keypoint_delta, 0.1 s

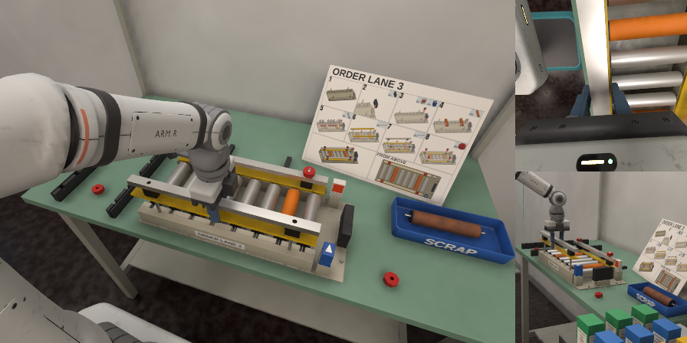R -82 496 375, 0 100 0, 30 0 95, 31. Base. Camera 616, 1 71 71, 100 -1 0

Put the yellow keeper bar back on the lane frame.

R500506500509500530490500470
